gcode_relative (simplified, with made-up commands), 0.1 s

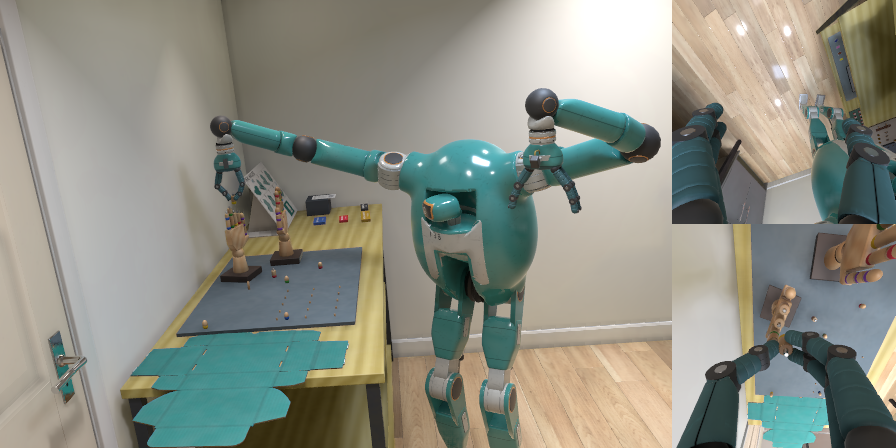R 333 -699 1154, -1 0 -100, -61 79 1, 5, tips 0 -13 145, 12 9 146, -12 11 146. L 368 348 1178, 0 0 -100, 0 -100 0, 126, tips 0 75 145, 12 -74 147, -12 -74 147. Base. Camera 1791 761 1560, -79 -56 -26, -56 82 -11

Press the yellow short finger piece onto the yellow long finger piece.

T1 G91 G1 X-0.1 Y-1.8 Z-0.4 A0.0 B0.0 C0.0 S0.0
